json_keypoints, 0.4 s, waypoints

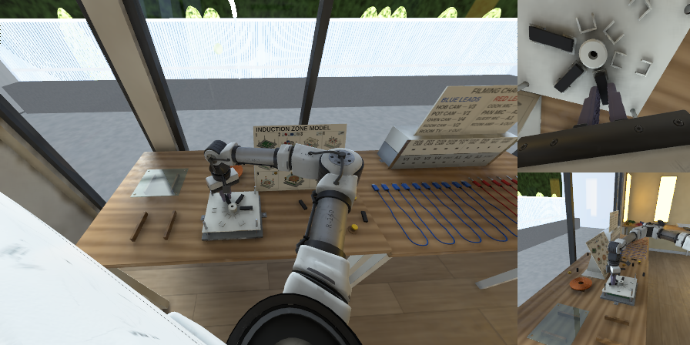R 593 354 74, 0 0 -100, -86 52 0, 14. Base. Camera 245 36 629, 66 32 -68, 44 -90 0
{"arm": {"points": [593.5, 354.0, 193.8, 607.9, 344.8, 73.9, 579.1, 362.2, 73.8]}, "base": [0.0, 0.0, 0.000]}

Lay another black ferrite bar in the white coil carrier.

{"arm": {"points": [593.6, 353.9, 189.2, 602.0, 348.2, 69.3, 584.9, 358.6, 69.2]}}
